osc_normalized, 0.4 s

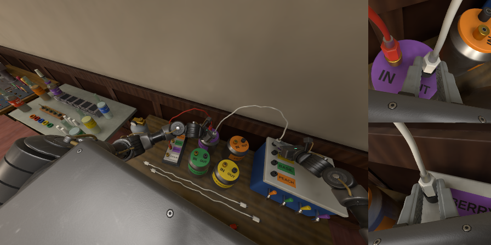R 702 -280 979, 73 44 -53, 51 -86 0, 21. L 592 79 960, 61 -44 -66, -58 -82 1, 21. Base. Camera 119 36 1610, 56 30 -77, 47 -88 0

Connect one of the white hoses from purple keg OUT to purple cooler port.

[0.003, -0.001, -0.001, -0.002, 0.004, -0.001, 0.34, 0.000, 0.000, 0.000, 0.000, 0.000, 0.000, 0.34, 0.000, 0.000, 0.000]
